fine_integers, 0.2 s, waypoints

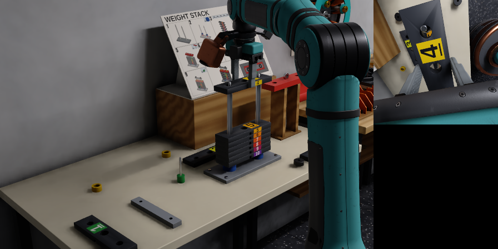R 643 -289 285, 0 0 -100, -100 -6 0, 56. Camera -451 761 719, 75 -57 -35, -61 -79 -3
64264,-28890,28459,-22868,21531,-94,5593

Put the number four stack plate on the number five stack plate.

64236,-28432,27999,-23674,22268,-1937,6792
